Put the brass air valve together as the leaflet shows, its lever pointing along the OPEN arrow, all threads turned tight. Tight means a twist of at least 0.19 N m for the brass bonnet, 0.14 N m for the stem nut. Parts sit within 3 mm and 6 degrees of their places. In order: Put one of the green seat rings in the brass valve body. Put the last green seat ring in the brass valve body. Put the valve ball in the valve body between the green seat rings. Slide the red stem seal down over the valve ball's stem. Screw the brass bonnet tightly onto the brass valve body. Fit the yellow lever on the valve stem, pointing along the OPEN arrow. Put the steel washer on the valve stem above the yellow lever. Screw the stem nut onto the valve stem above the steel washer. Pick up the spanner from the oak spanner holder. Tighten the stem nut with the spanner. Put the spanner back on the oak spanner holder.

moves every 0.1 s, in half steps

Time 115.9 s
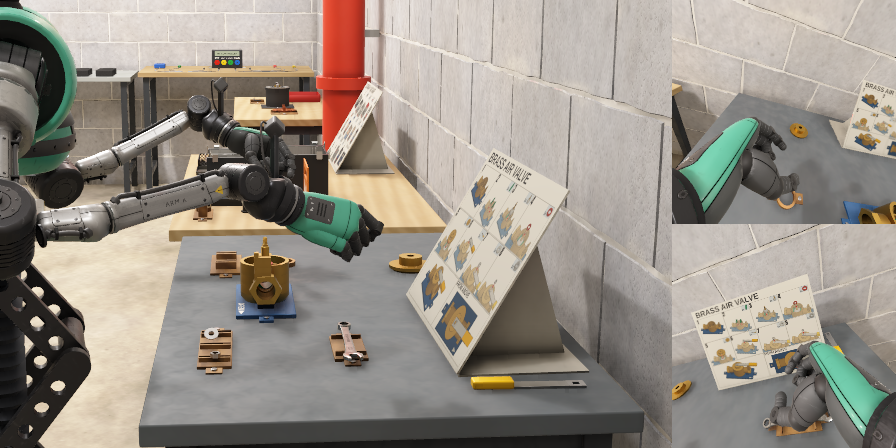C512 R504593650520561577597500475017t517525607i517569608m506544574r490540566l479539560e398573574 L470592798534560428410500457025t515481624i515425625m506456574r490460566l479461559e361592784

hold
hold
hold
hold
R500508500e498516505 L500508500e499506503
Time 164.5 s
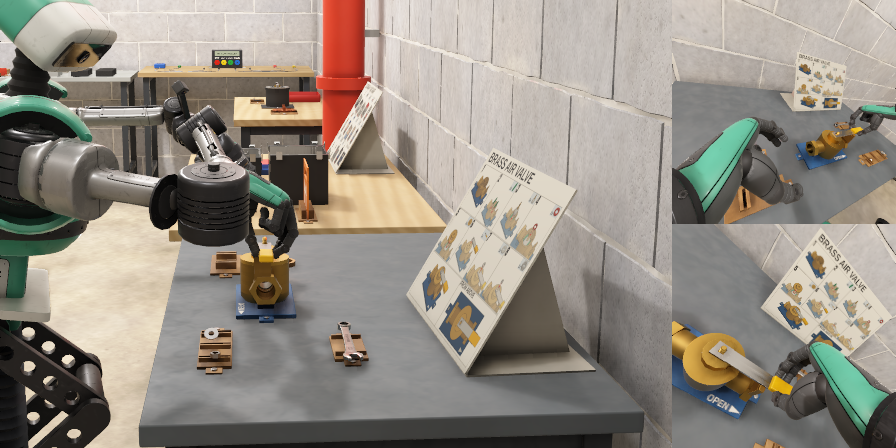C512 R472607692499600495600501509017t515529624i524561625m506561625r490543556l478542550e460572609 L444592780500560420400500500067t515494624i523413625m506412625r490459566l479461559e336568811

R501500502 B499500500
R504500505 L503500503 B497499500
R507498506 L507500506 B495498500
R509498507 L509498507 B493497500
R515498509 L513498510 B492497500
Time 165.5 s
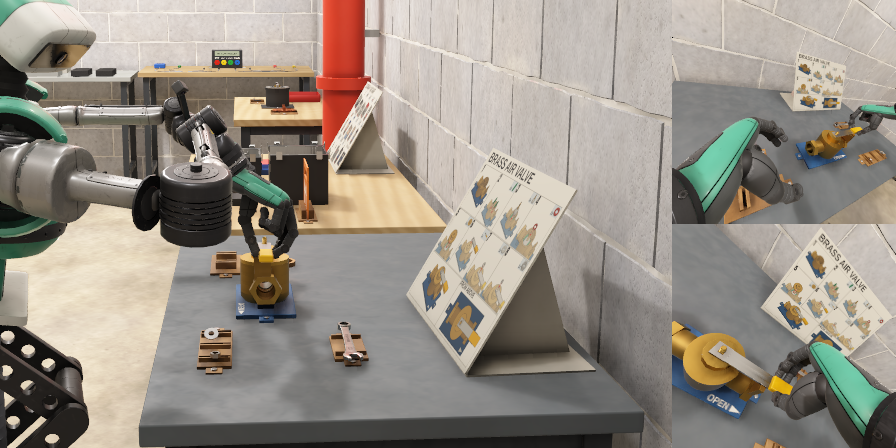C512 R472607693499600495600502509017t515529624i524561625m506561625r490543556l478542550e454572608 L444592780500559420400500500067t515494624i523413625m506412625r490459566l479461559e336566809

R525498518 L523500518 B486495500
R523500518 L525502518 B485495500
R520500517 L522500517 B486495500
R519498514 L519498514 B487495500
R518498512 L518498512 B489496500
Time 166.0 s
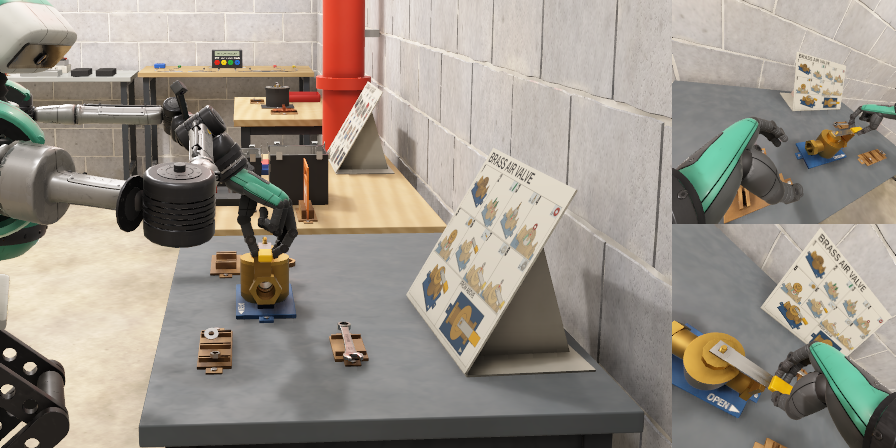C512 R471607692499600495600501509017t515529624i524561625m506561625r490543556l478542550e449572608 L444592779500559419400500500067t515494624i523413625m506412625r490459566l479461559e336565806

R515500511 L515500511 B491497499
R510500509 L511500510 B493498499
R507500506 L509500507 B494498500
R503498503t503529489i497482493 L505500502
R500498500
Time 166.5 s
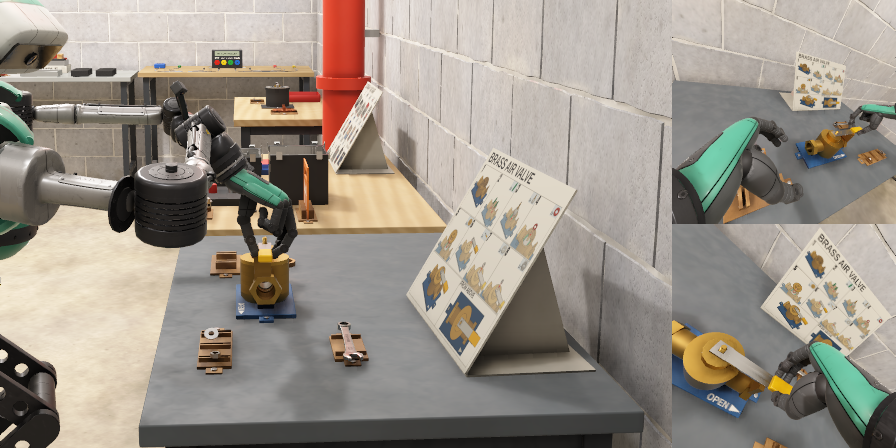C512 R471607692499600495600501509017t515529624i524561625m506561625r490543556l478542550e446572607 L444592779500559419400500500067t515494624i523413625m506412625r490459566l479461559e336564804

hold
L501500502
hold
hold
R501502502t502525491i497485494m500488495
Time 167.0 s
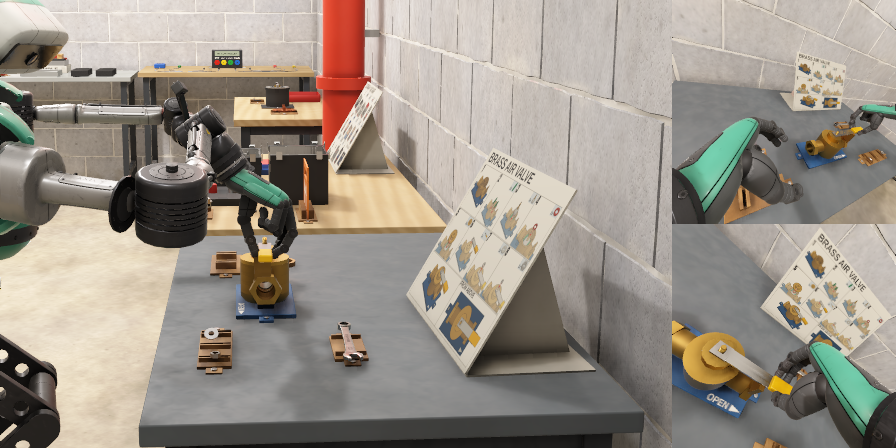C512 R471607692499600495600501509017t515529624i524561625m506561625r490543556l478542550e446572607 L444592779500559419400500500067t515494624i523413625m506412625r490459566l479461559e337564804

R502504504t501511497i499494498m500495498
Rt500499500i500501500m499500500
R501500502m499501500
Rt500499500i500502500m500502500
R501498502t500499500i500502500m500502500
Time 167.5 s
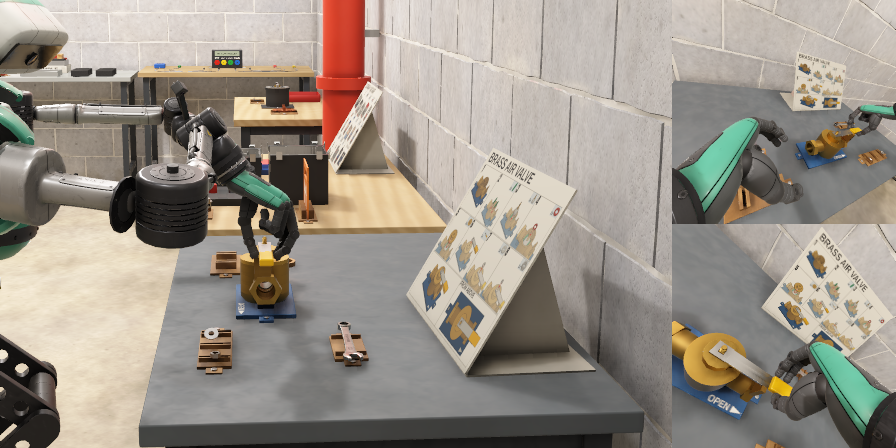C512 R472608693499600495600501509022t515526624i524563625m506563626r490543556l478542550e446572608 L444592779500559419400500500067t515494624i523413625m506412625r490459566l479461559e337564804

R514490513t501497500i500505500m500505500
R530480530t500495500i500507500m500507500r500499502l500499501
R548468545r500498506l501498505
R559454546t500499500m501503500r500499504l501497505
R556438524t500501500r500499506l501499505
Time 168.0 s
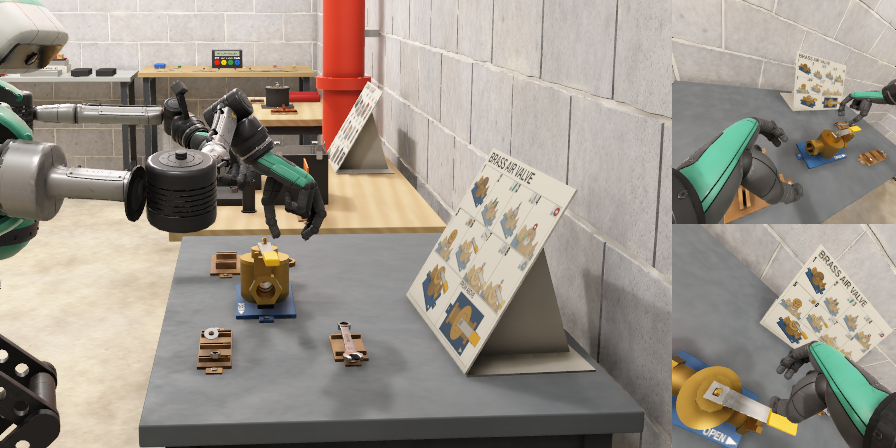C512 R483600702499600495600502509034t515521624i524570626m506570626r490541561l479539555e448569617 L444592779500559419400500500067t515494624i523413625m506412625r490459566l479461559e337564804

R544426492t500502500r500499505l500500504
R523432451r500498503e497468462
R498450418r500500502
R474474404l501500501
R459496404
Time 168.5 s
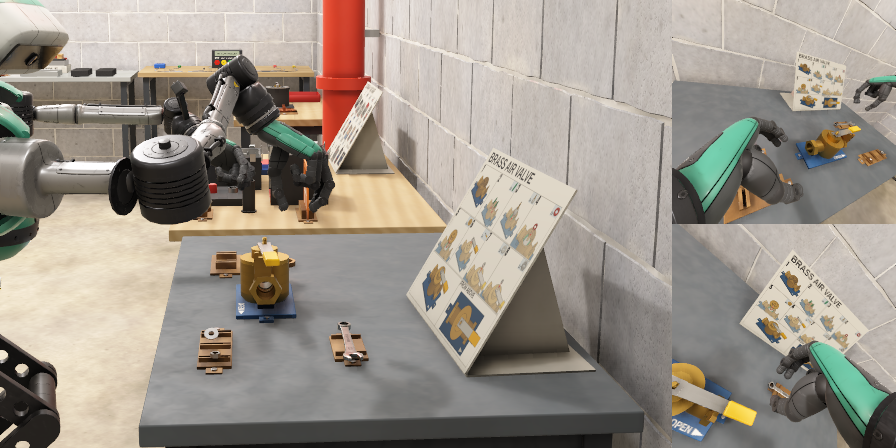C512 R484587685500600496600501509032t515523624i524570626m506571626r490540566l479539559e447563607 L444592779500559419400500500067t515494624i523413625m506412625r490459566l479461559e337564804

R449514411
R441524419
R436530432e462512423
R434530448e465506439
R445526463
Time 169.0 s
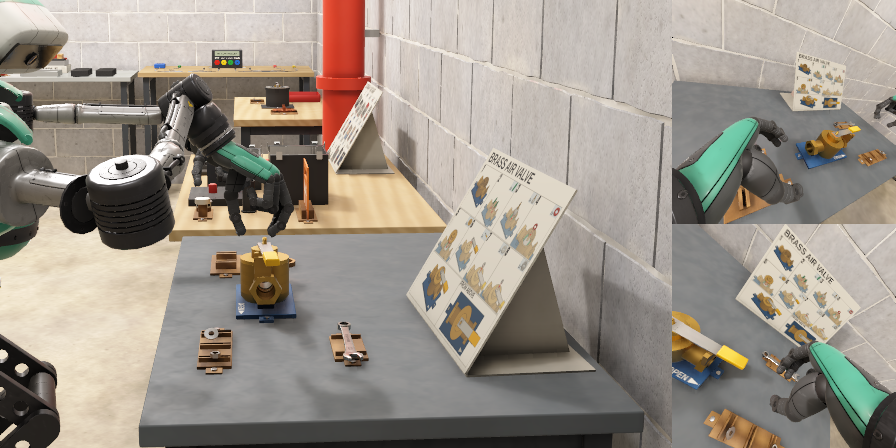C512 R468593667500600496600501509032t515523624i524570626m506571626r490540566l479539559e437567585 L444592779500559419400500500067t515494624i523413625m506412625r490459566l479461559e337564804

R461518475
R480510489
hold
hold
hold
R497500499
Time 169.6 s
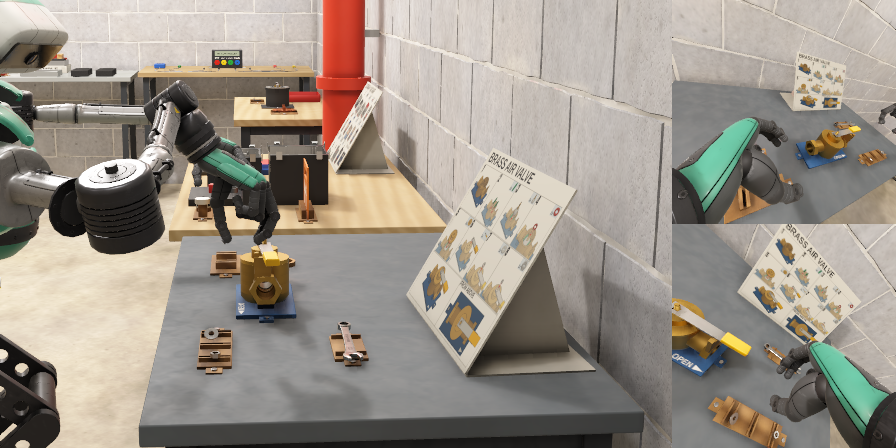C512 R464595665499600495600501509032t515523624i524570626m506571626r490540566l479539559e435567582 L444592779500559419400500500067t515494624i523413625m506412625r490459566l479461559e337564804

B498506500
B495515500
B491526499
B489534499
B487540499
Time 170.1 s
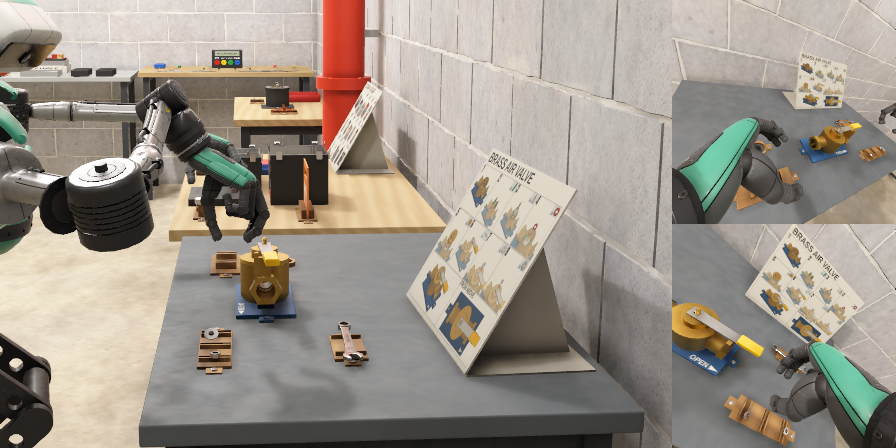C512 R458595672499600496600502509032t515523624i524570626m506571626r490540566l479539559e429567590 L439592787500560420400500500067t515494624i523413625m506412625r490459566l479461559e331564813

B486543500
B486542500
B488537499
B490530499
B493521500
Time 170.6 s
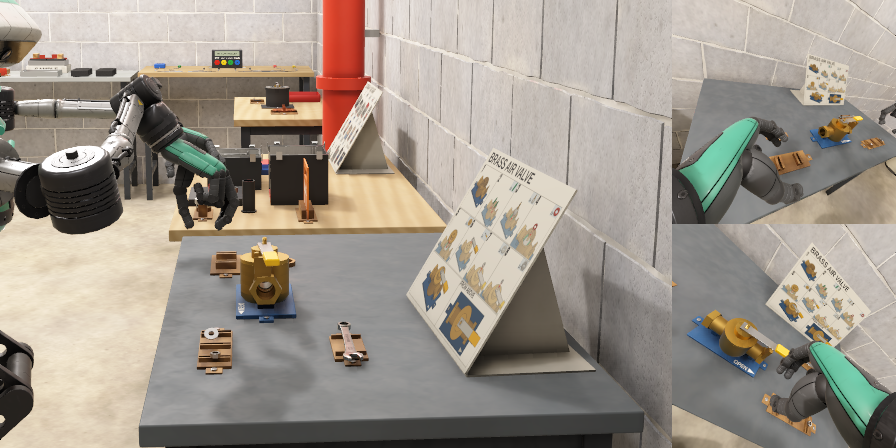C512 R446595692499600495600501508032t515523624i524570626m506571626r490540566l479539559e417567608 L426592807500559419400500501067t515494624i523413625m506412625r490459566l479461559e319564831

B496510500
hold
hold
hold
hold
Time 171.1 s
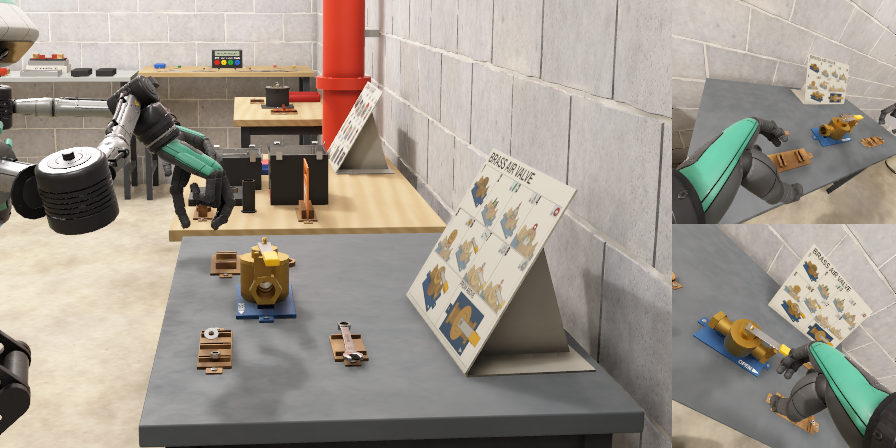C512 R445595693499600495600501508032t515523624i524570626m506571626r490540566l479539559e415567610 L425592807499559420400500501067t515494624i523413625m506412625r490459566l479461559e318564833

hold
hold
hold
hold
hold
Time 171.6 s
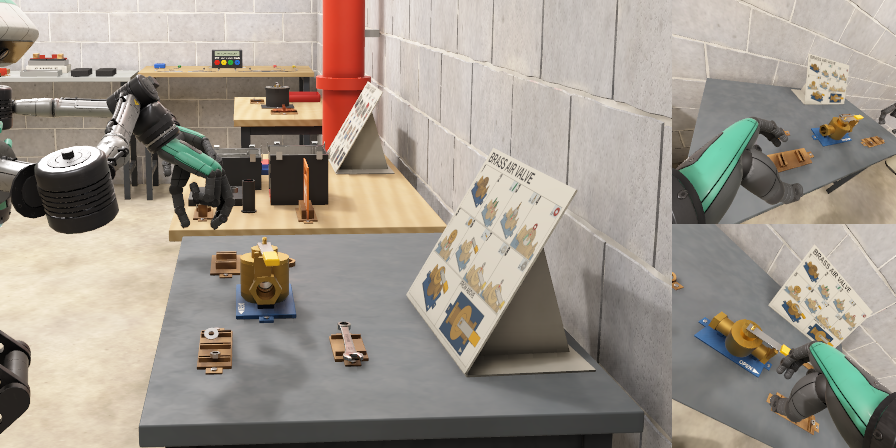C512 R445595693499600495600501508032t515523624i524570626m506571626r490540566l479539559e415567610 L425592808499559420400500501067t515494624i523413625m506412625r490459566l479461559e318564833

hold
Rt500498501i499503501m500498499
Rt500489502i498513502m499487491
Rt500477501i495524501m499478475
Rt500472498i494526498m500477461
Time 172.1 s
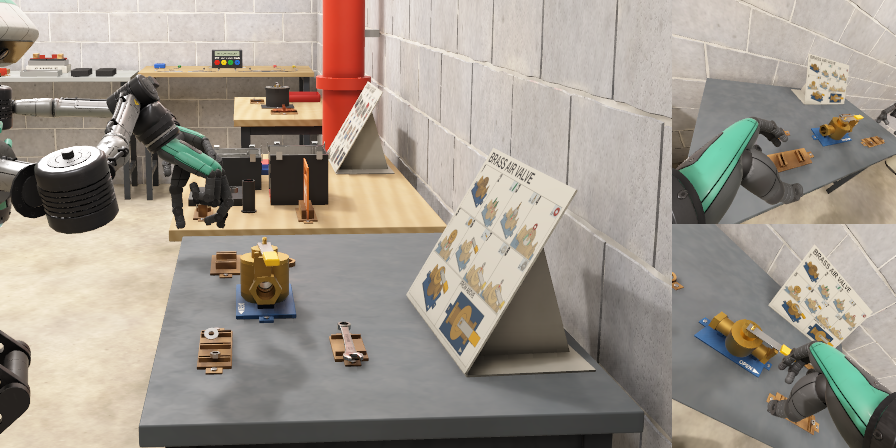C512 R445595693499600495600501508044t515511626i522585628m504555613r490540566l479539559e415567610 L425592808499559419400500501067t515494624i523413625m506412625r490459566l479461559e318564833

Rt500476497i494521496m502488463
Ri496511497m501497477
Rm500500491
Rm500500497
Rt500505501i499499500
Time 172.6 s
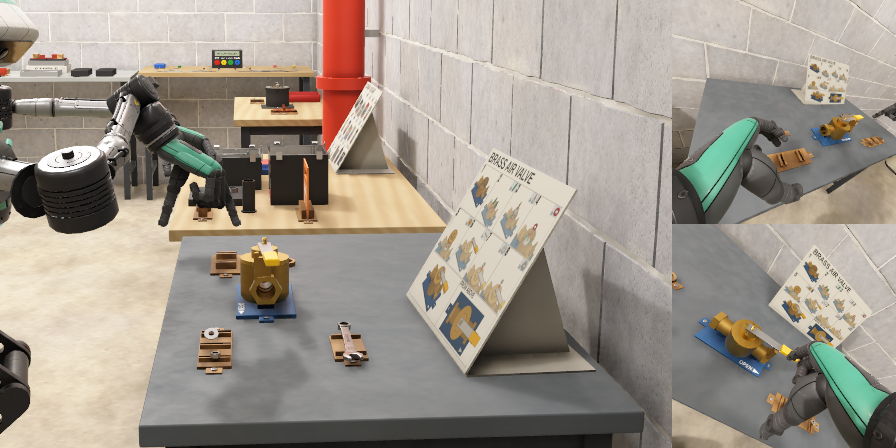C512 R445595693499600495600501508072t515488623i515605624m506544575r490540566l479539559e415567610 L425592808499559419400500501067t515494624i523413625m506412625r490459566l479461559e318564833

R504500483504500500500t500511502i499494502
R509502459511500500500t500514501i500489502
R513512434518500501500t500512497i500485498
R517526419522500499500t500510492i500489496
R518544416522500499500t500510486i500491490
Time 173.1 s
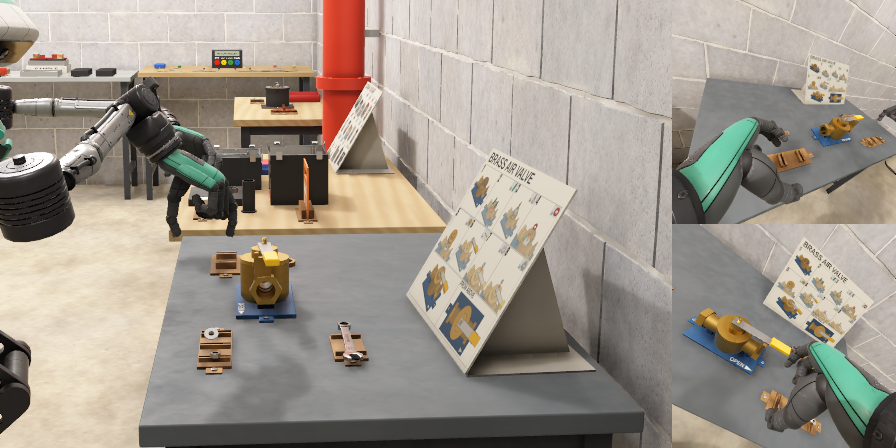C512 R447598681499600507600501508044t515507621i515588623m506544575r490540566l479539559e400567595 L425592808499559419400500501067t515494624i523413625m506412625r490459566l479461559e318564833

R516562421518500501500t501509485i501490484
R516576430515500500500t501511490i501490487
R515584439513500499500t500505495i501490493
R512584451511500500500t500503499i500497499
R509580461509500501500t501504500i501496500
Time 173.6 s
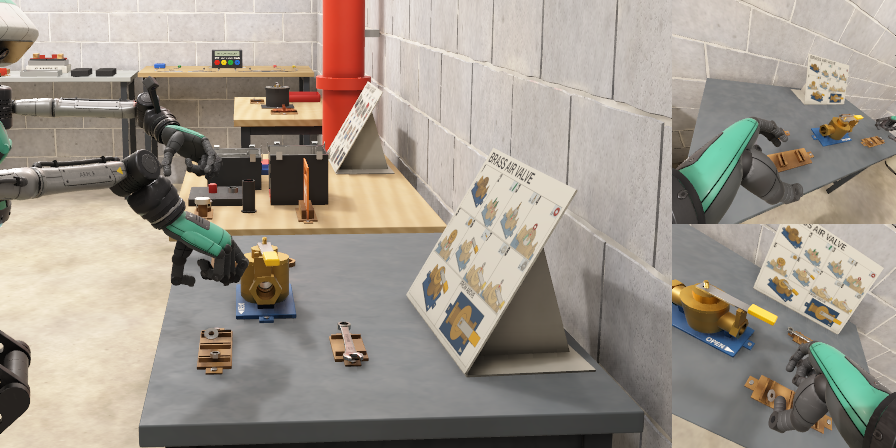C512 R451618664498598520600500509025t516519607i516573608m506544575r490540566l479539559e377562583 L425592808500559419400500501067t515494624i523413625m506412625r490459566l479461559e318564833

R507566475506500499500t501504500
R504546489504500500500
R501526497t500499499i500499499m500500499
R500514500502502499500t500498500i500499500
Rt500499500i500499500
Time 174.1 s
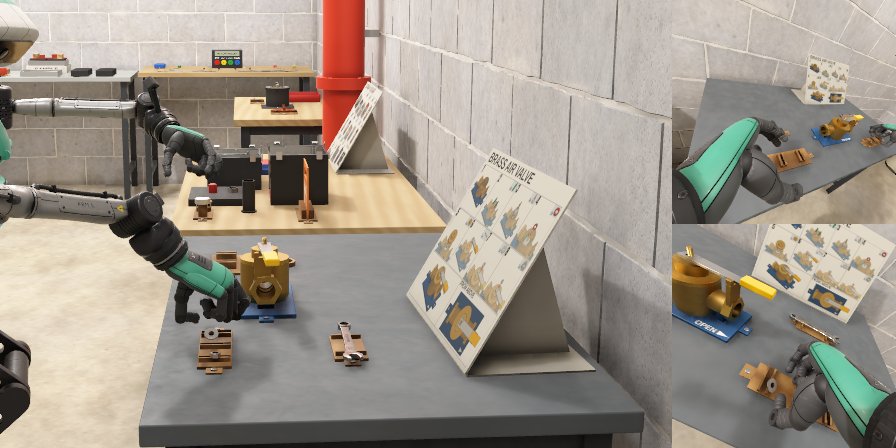C512 R452630661498597524600500509021t517521606i517571607m506544574r490540566l479539559e375562583 L425592808499559419400500501067t515494624i523413625m506412625r490459566l479461559e318564833

Rt500503499i500497499m500500498r500500498l500500499
Rt500504499i500496499m500500497r500500497l500500497
Rt500501500i500501500m500500501r500500501l500500501
Rr500500502
Rl500500502
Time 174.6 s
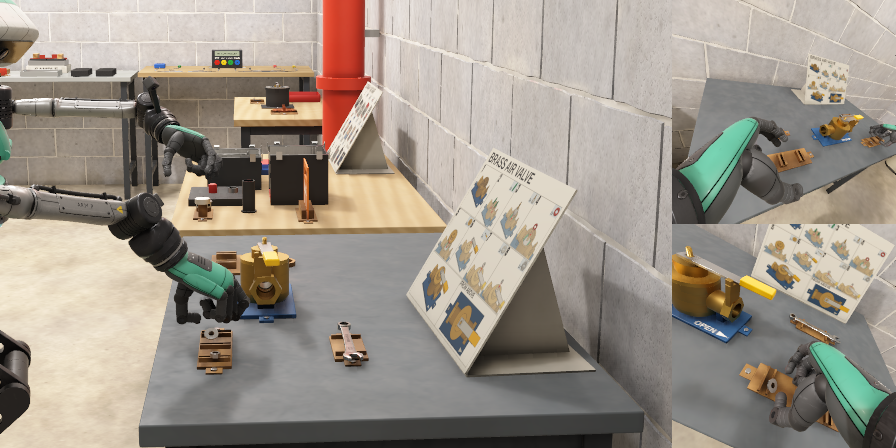C512 R452630661498597524600500508017t517524606i517569607m506544573r490540565l479539559e375562583 L425592808499559419400500501067t515494624i523413625m506412625r490459566l479461559e318564833

hold
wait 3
R501500502
hold
hold
R498514505
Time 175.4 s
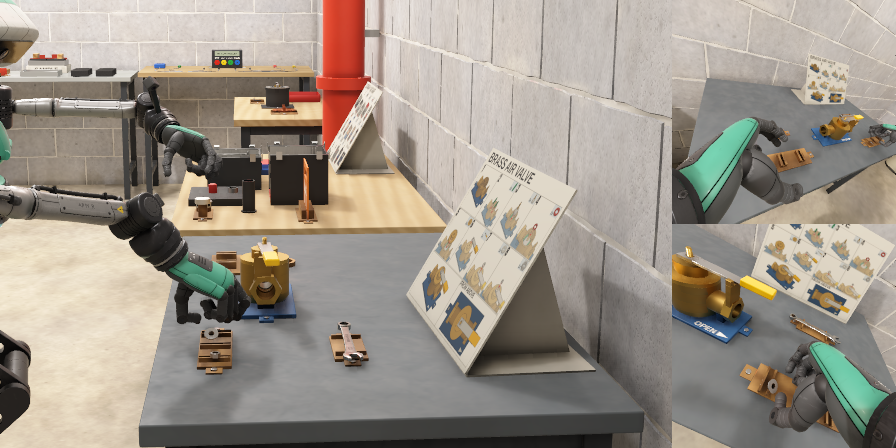C512 R452630661498597524600500508019t517523606i517570607m506544574r490540566l478539560e376562583 L425592808499559419400500501067t515494624i523413625m506412625r490459566l479461559e318564833

R497528508
R498532510
R499526507
R498514505
R498504501
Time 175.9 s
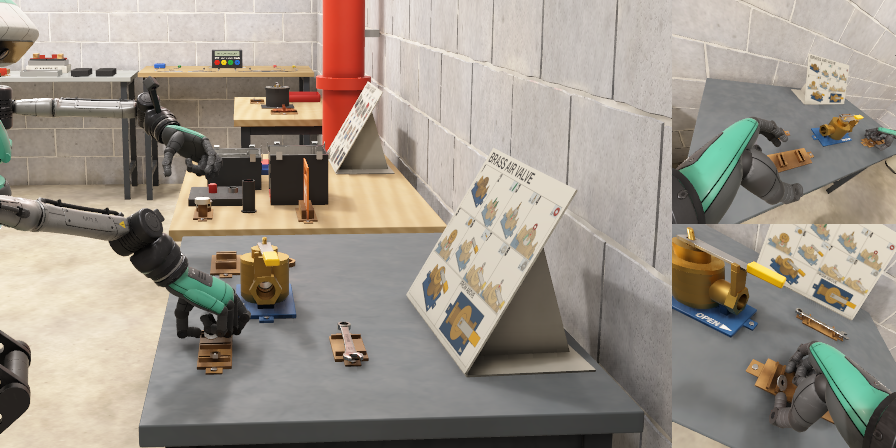C512 R452636663499597524600499508019t517523606i517570607m506544574r490540566l478539560e378564584 L425592808499559420400500501067t515494624i523413625m506412625r490459566l479461559e318564833

hold
Ri500500501
Rt500502500i500498501
Rt500505501i500496501
Rt501504500i501495500
Rt501503500i501495500
Rt500498500i501495500
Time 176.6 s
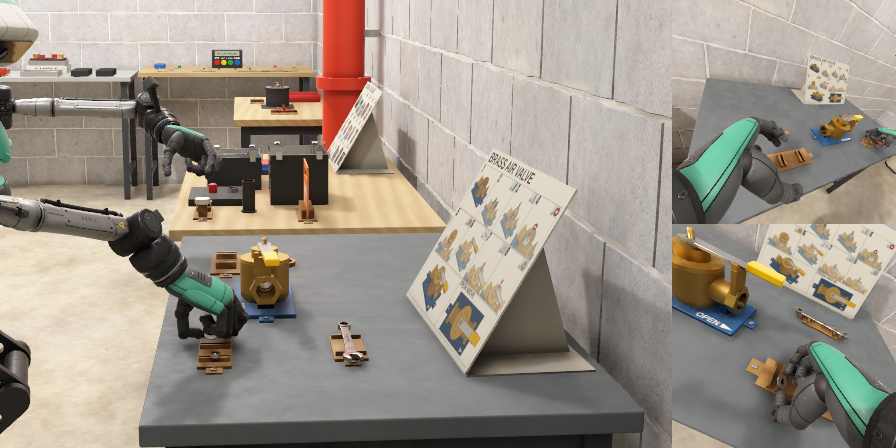C512 R451636663498597524600500508014t517526607i517566608m506544574r490540566l478539560e378564584 L425592808499559420400500501067t515494624i523413625m506412625r490459566l479461559e318564833

Ri501495500
Ri501495500
Ri501495500
Ri500495500
Ri500494500
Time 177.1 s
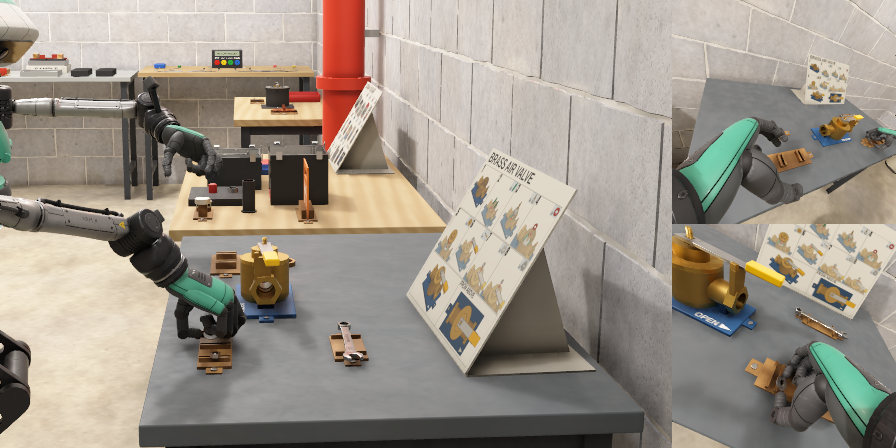C512 R452636663498597524600500508013t517524607i518561608m506544574r490540566l478539560e378564584 L425592808499559420400500501067t515494624i523413625m506412625r490459566l479461559e318564833

R499500503500498500500i500494500
Ri501494500
R499498503i501494499
R497488503t500501500i500498499
R498478505t500504499i500497498m500500499r500500499l500500499
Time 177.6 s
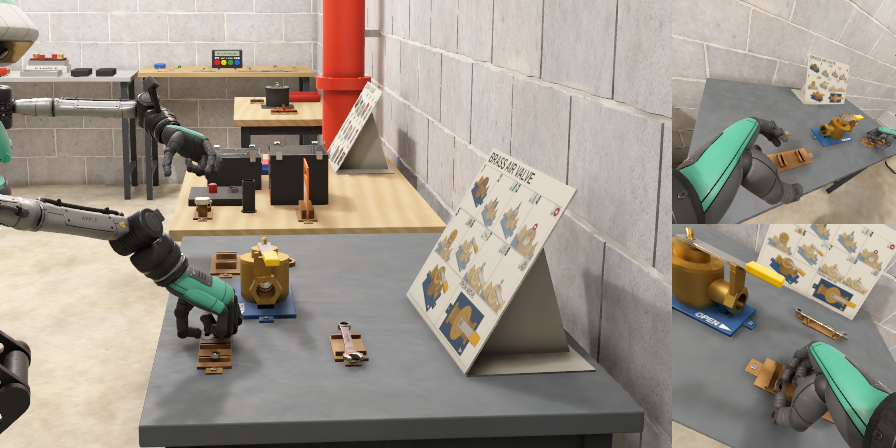C512 R452635663498597524600500509010t517524607i519555609m506544574r490540566l478539560e378564584 L425592808499559420400500501067t515494624i523413625m506412625r490459566l479461559e318564833

R501466508t501506498i501496497m500500497r500500497l501500497
R503456512497498499500t501504498
R507444527494496501500t500502499i500497499m500500497r500500497l501500497
R514434542491494499500t500502500i500498500m500500497r500500497l500500498
R519428555490494498500t500504501i500500501m500500504r500500503l500500503
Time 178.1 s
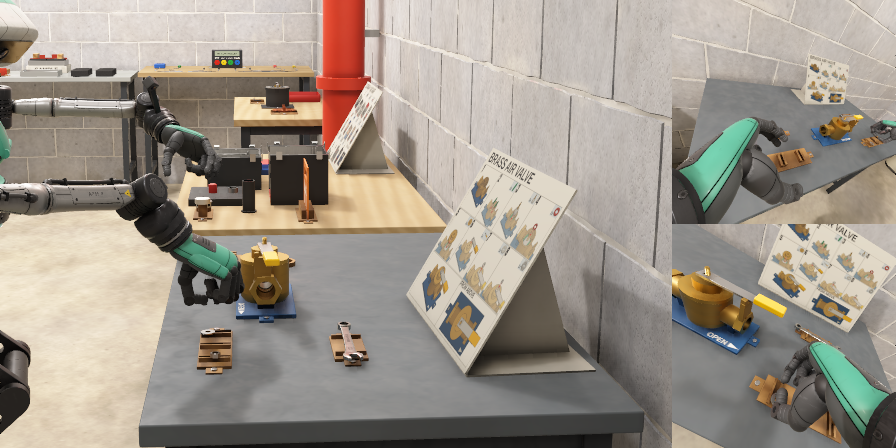C512 R453623668498598520599500511003t517529605i519551606m506544570r490540562l479539556e382565585 L425592808500559420400500501067t515494624i523413625m506412625r490459566l479461559e318564833

R521426563488492498500t500504501i500500501e574522536
R522430571488492498500t500504501i500500501m500500504
R517454554493494499500t500505500l500500501
R506484524t500505500
Rt500505500
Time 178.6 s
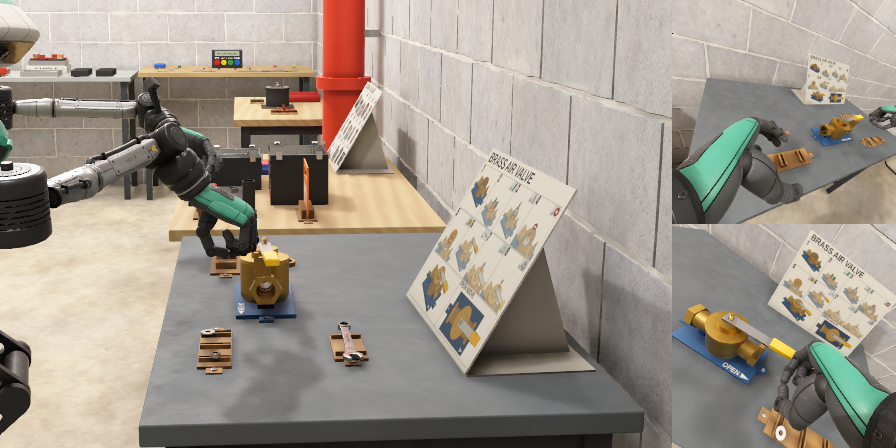C512 R458609682498599513599500517000t517537606i519551608m507543574r490540566l479539559e398570594 L425592808499559419400500501067t515494624i523413625m506412625r490459566l479461559e318564833

R498498496t500505500
Rt500505500
Rt500501499i500498499
Rt501502498i501497498m500500498r500500498l500500498
R499502498500496500500t500500499i500499499l500500499
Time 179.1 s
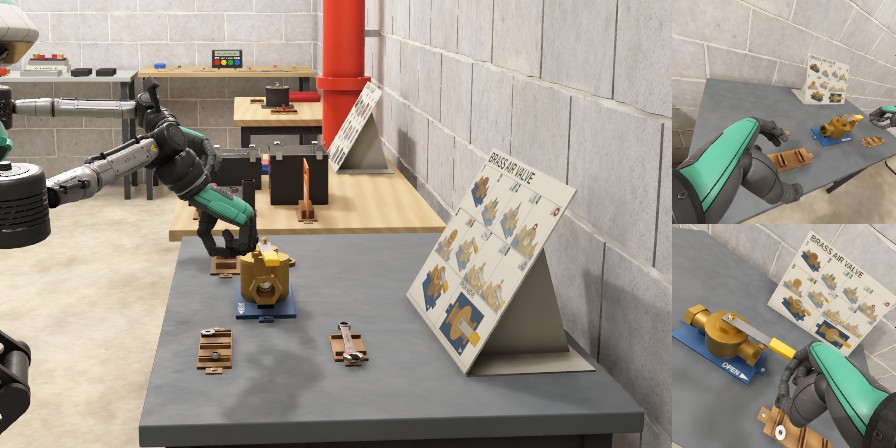C512 R458609682498599513599499517000t517539607i519551608m507543574r490540565l478539559e398569594 L425592808499559419400500501067t515494624i523413625m506412625r490459566l479461559e318564833

R498506494499488498500t500492500i499509500m500500499r500500499
R495510489497478499500t499484501i498516500m500500501r500500501l501500501
R494516487497472497500t499483501i497518500r500500502
R494518485497466497500t499490499i498514500
R493520483497464497500t500494499i499508500
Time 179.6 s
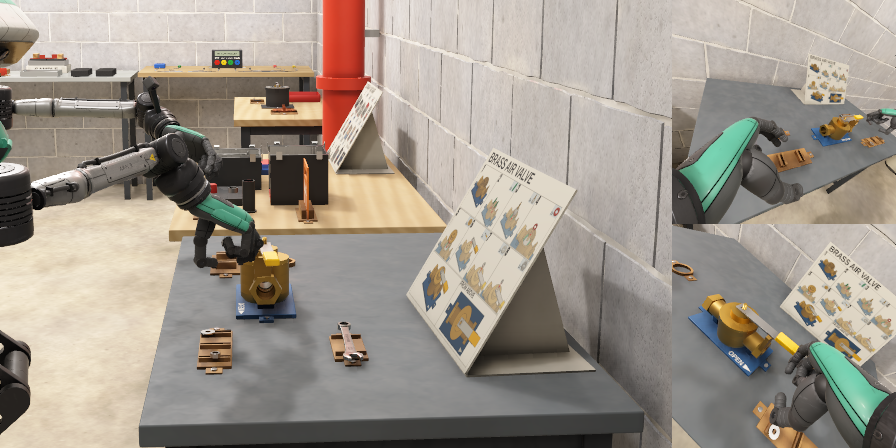C512 R457612679498599510593499537020t516522607i517571608m507543574r490540566l479539559e393568590 L425592808499559419400500501067t515494624i523413625m506412625r490459566l479461559e318564833

R493520483498464496500
R491520484498462496500
R493520483497462497500
R493520483497464497500
R493520483497464497500
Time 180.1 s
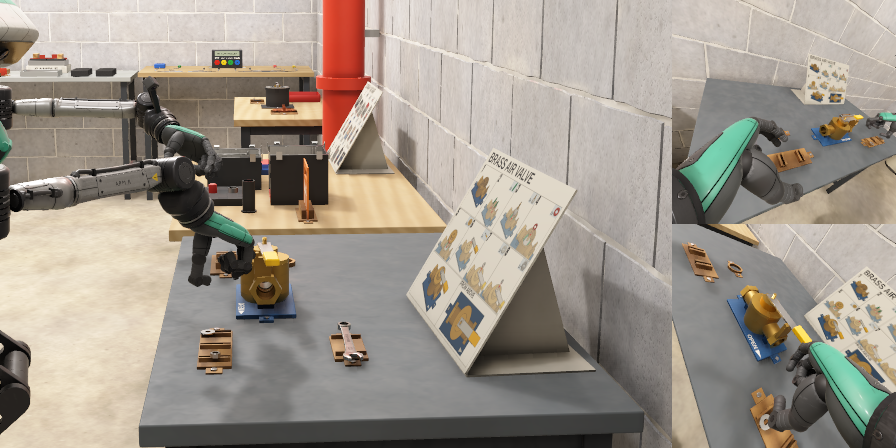C512 R455617675497600507577498564024t517520606i516574608m507543574r490540566l479539559e387567587 L425592808499559419400500501067t515494624i523413625m506412625r490459566l479461559e318564833

R491520484497462497500
R491520484497462497500
R493518483497462497500
R493520483497462497500
R491520484497462497500
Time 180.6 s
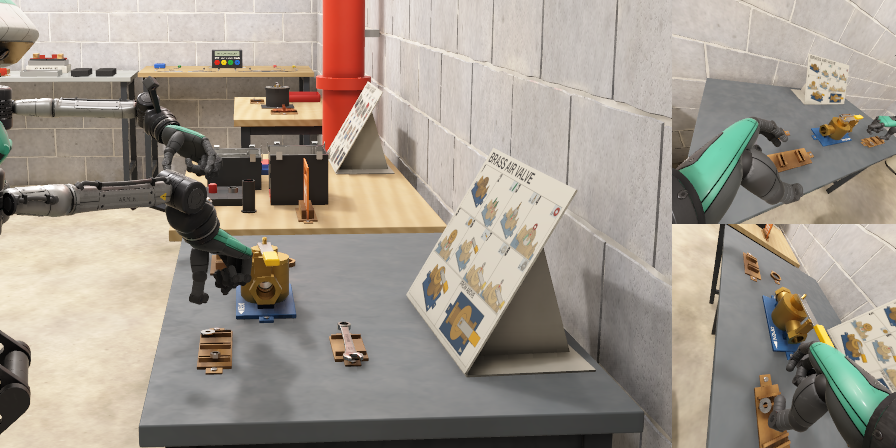C512 R452623670498600503547498588024t517520606i516574608m507543574r490540566l479539559e386567587 L425592808499559419400500501067t515494624i523413625m506412625r490459566l479461559e318564833

R492520486497464497500
R494518485497468497500
R494514487497472499500
R496508491499480498500
R498506494499488498500
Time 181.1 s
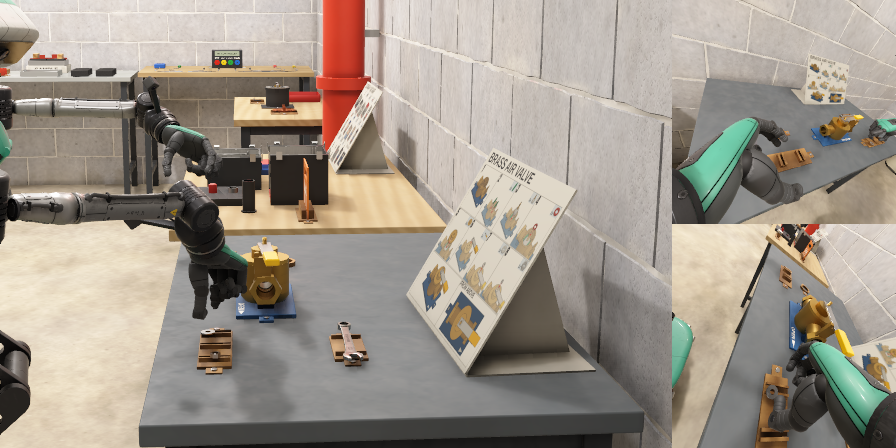C512 R451628666500600500522500598024t517520606i516574608m507543574r490540566l479539559e387568587 L425592808499559419400500501067t515494624i523413625m506412625r490459566l479461559e318564833

hold
R500500500498498501500
R500500500
hold
hold
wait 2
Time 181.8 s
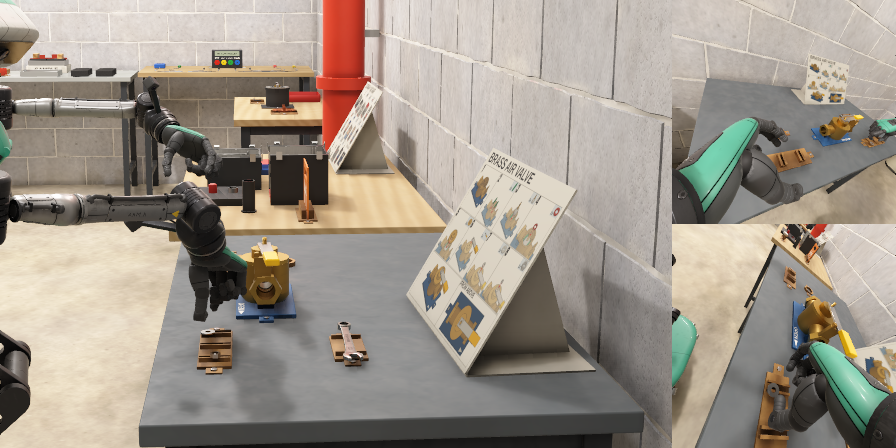C512 R451628666500600499519501598024t517520606i516574608m507543574r490540566l479539559e387568587 L425592808499559419400500501067t515494624i523413625m506412625r490459566l479461559e318564833

R499516498
R500532496
R500536496
R501528497
R499516498
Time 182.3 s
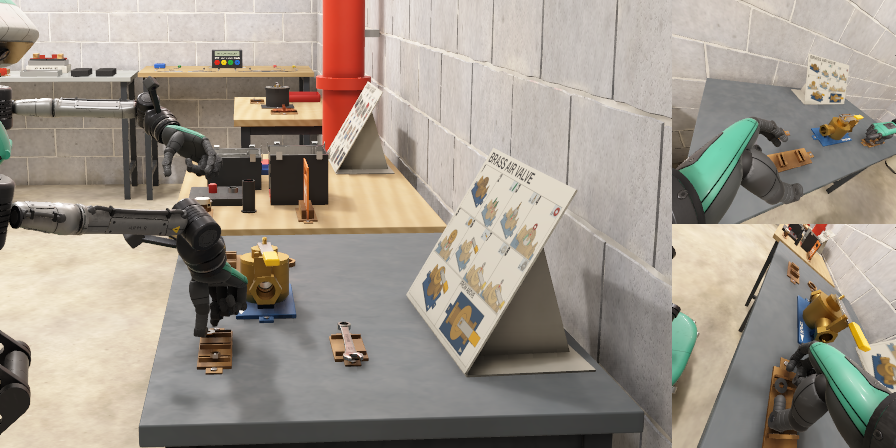C512 R451635665500600500519501598024t517520606i516574608m507543574r490540566l479539559e387570588 L425592808499559420400500501067t515494624i523413625m506412625r490459566l479461559e318564833

R500506500
R500500500
hold
Rt500502500i500497500
Rt500504500i500495500
Ri500495500
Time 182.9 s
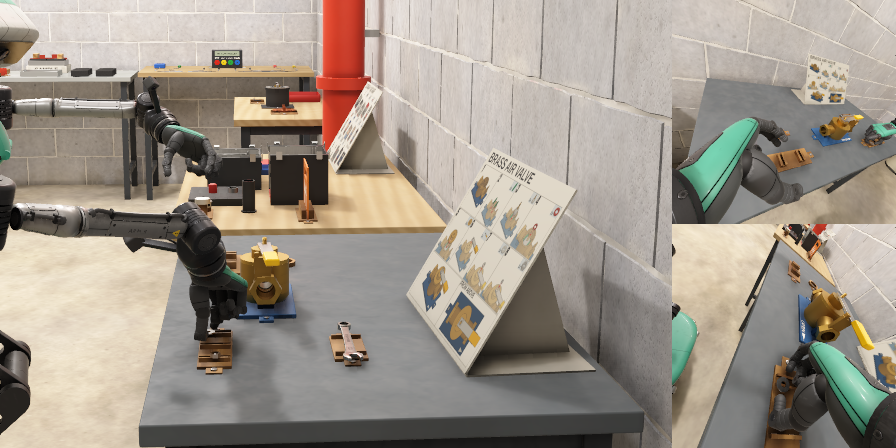C512 R451636665500600499519501598021t517521606i517571608m507543574r490540566l479539559e388570588 L425592808499559419400500501067t515494624i523413625m506412625r490459566l479461559e318564833

Rt500504500i500495500
Ri500495500
Rt501503500i501495500
Rt501502500i501495500
Rt500503500i500500499
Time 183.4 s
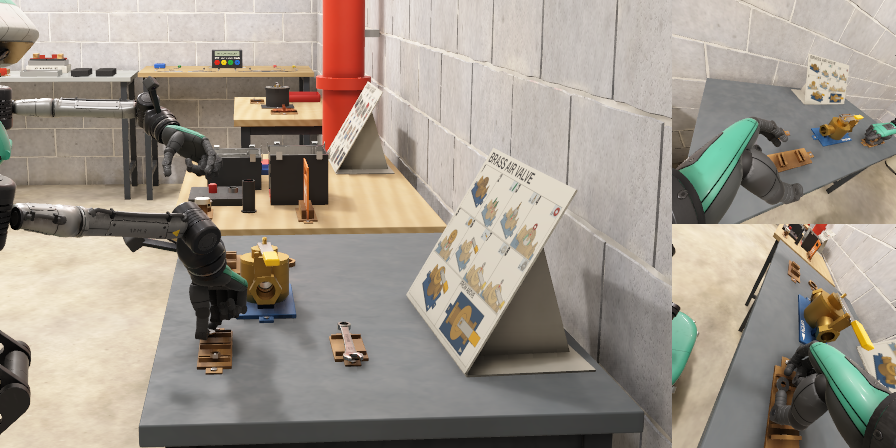C512 R451636665500600500519500598013t517526606i517566608m507543574r490540566l479539559e388570588 L425592808499559419400500501067t515494624i523413625m506412625r490459566l479461559e318564833

Rt500503500
Rt500504500i500501499
Rt500504500
hold
Rt500503500
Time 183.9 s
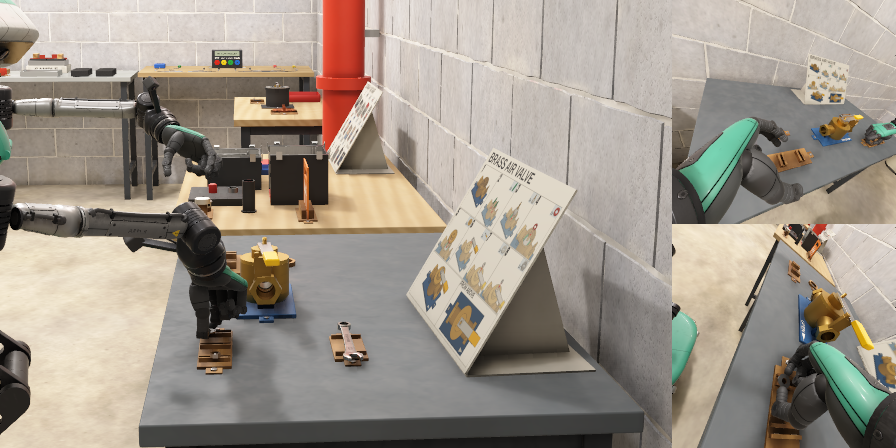C512 R451636665500600499519501598009t517531607i518566608m507543574r490540566l479539559e388570588 L425592808499559419400500501067t515494624i523413625m506412625r490459566l479461559e318564833

hold
R500498500
R500488500t500498499i500499500
R500476500t500500499i500497499m500500499r500500498l500500499
R500466504500502500500t500501499i500496499m500500497r500500497l500500497
